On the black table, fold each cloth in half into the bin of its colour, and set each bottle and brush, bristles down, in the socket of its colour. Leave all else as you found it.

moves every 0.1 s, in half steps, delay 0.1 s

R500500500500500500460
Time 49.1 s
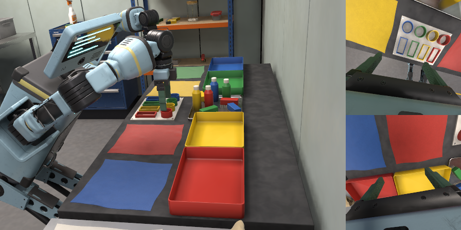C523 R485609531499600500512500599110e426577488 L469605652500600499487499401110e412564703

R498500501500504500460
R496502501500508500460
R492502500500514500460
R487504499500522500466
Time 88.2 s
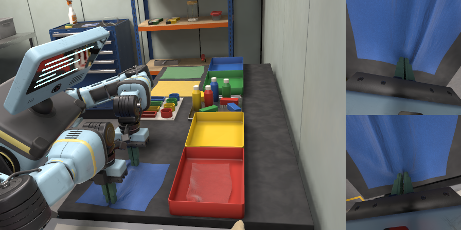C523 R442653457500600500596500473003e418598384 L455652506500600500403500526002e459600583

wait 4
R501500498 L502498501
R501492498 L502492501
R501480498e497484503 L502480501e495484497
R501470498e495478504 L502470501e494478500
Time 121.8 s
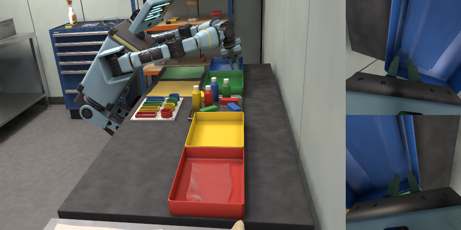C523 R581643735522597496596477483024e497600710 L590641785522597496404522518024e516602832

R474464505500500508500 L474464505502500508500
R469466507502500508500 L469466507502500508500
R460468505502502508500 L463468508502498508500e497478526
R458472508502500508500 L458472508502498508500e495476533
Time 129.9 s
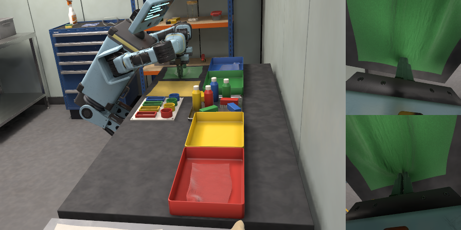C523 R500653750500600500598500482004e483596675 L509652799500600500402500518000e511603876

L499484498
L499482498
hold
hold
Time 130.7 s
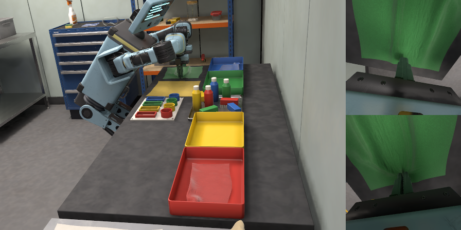C523 R500653750500600500598500482004e483596675 L509649799500600500402500518004e511601875

L500500500500500500527
L502500499
hold
hold
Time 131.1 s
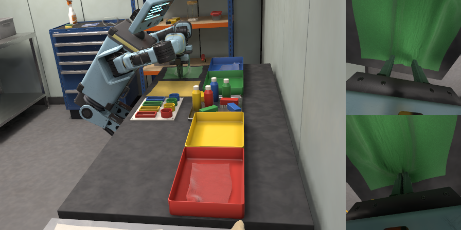C523 R500653750500600500598500482004e483596675 L509649799500600500402500518046e511601875

hold
L500506500
L500514500
L500516500
L500514500
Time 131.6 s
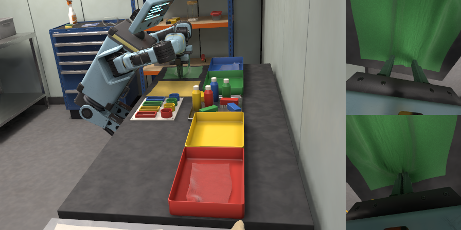C523 R500653750500600500598500482004e483596675 L509650799500600500402500518046e511603875

L500512500e499496502
L502510499e499496502
L502508499e501504502
hold
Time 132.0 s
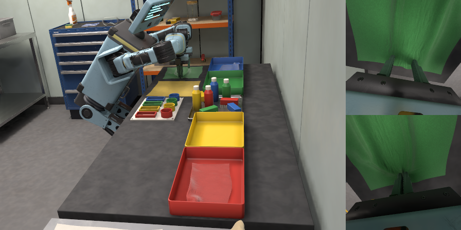C523 R500653750500600500598500482004e483596675 L509652799500600500402500518046e511602875

hold
L502508499500498500497
hold
L500508500500500500497
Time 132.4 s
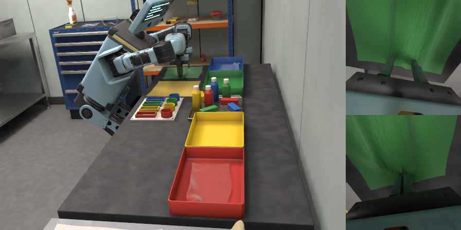C523 R500653750501600500598500482004e483596675 L509652799500600500402500517044e511602875

hold
L502508499500500500497
hold
L502508499500500500497
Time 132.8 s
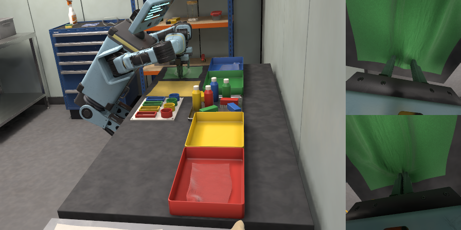C523 R500653750501600500598500482004e483596675 L509652799500600500402500518041e511602875

hold
L502508499500500500497
hold
L500508500500500500497
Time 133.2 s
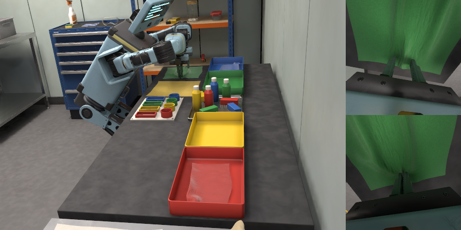C523 R500653750501600500598500482004e483596675 L509652799500600500402500517037e511602875

hold
L502508499500500500497
hold
L502508499500500500497
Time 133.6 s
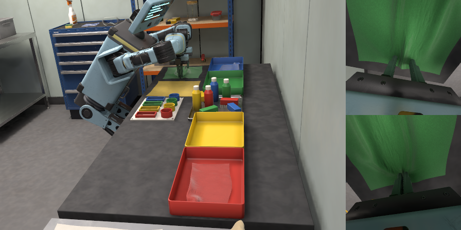C523 R500653750501600500598500482004e483596675 L509652799500600500402500517034e511602875

hold
L502508499500502500497
hold
L500508500500500500497
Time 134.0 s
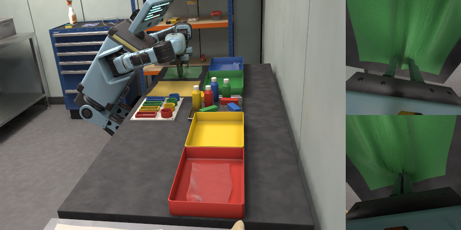C523 R500653750501600500598500482004e483596675 L509652799500600500402500518031e511602875

hold
L502508499500500500497
hold
L502508499500500500497
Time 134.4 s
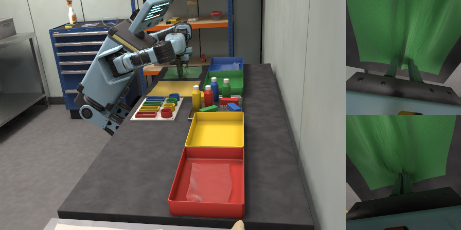C523 R500653750501600500598500482004e483596675 L509652799500600500402500518027e511603875

hold
L502508499500500500497
hold
L502508499500500500497
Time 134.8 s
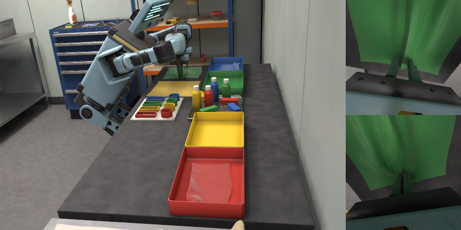C523 R500653750501600500598500482004e483596675 L509652799500600500402500518024e511603875

hold
L500508500500500500497
hold
L502508499500500500497
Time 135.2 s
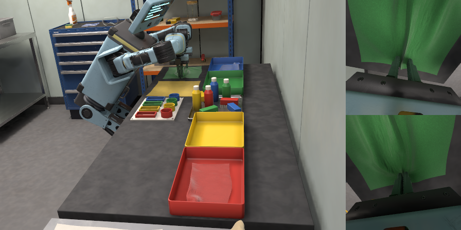C523 R500653750501600500598500482004e483596675 L509652799500600500402500518021e511602875

L502508499500500500490
L502508499500500500490
L502508501500500500494
L502508501500500500495
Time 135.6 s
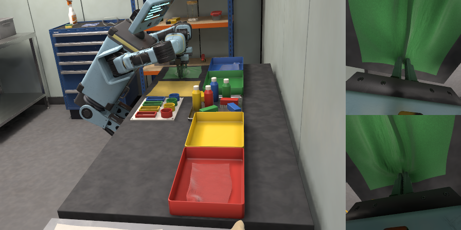C523 R500653750501600500598500482004e483596675 L509652799500600500402500518009e511602875

L500508500
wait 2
R499500498 L500502500
R499494498 L500494500
R500482500 L500482500
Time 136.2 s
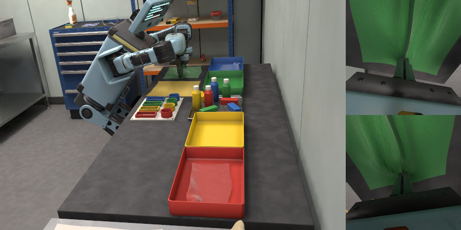C523 R500653750500600500598500482003e483596675 L509652799500600500402500517003e511602875

R502472499 L500472500
R502466499 L502464499
R502462499 L504462501
R504462501e493474506 L504460501
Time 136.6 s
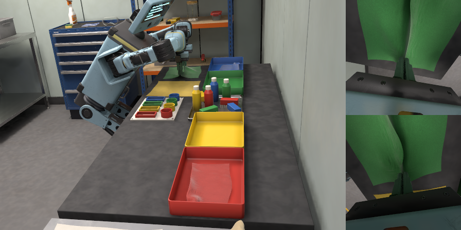C523 R501648750500600500598500482003e483593675 L509647799500600500402500518003e511600875

R504462501 L504460499
R504462501 L506462498
R506462498 L508462498e495476495
R508462498 L508462500
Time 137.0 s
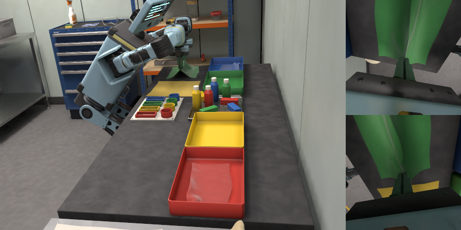C523 R502639750500600500598500483003e481589676 L510638799500600500402500518003e510596874

R508462498 L508462500
R510462499 L510464499
R514464498 L514462498
R515464496 L515464496
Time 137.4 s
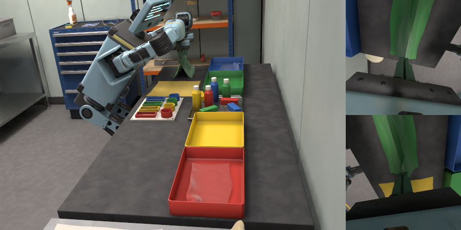C523 R504631750500600500598500483003e480585677 L512629799500600500402500518003e509592873

R516464498 L517466495
R516468498 L518468497
R514472498 L514472498
R512478497 L512480497
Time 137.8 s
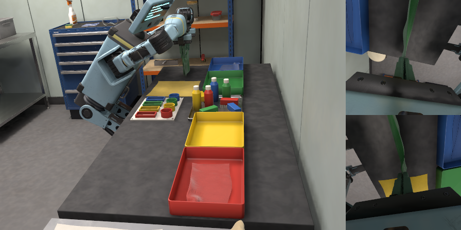C523 R507622749500600500598500483003e480582679 L516621798500600500402500518003e509588870

R508486498 L508486498
R504494499
L502498499
hold
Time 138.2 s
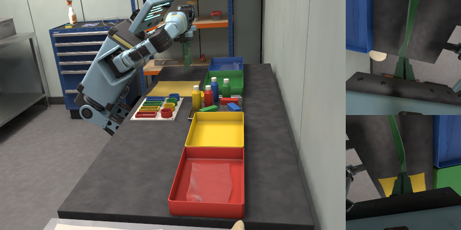C523 R509620749500600500598500483003e480582679 L517618797500600500402500518003e509588870

L500500500
hold
B500499500
B500497500
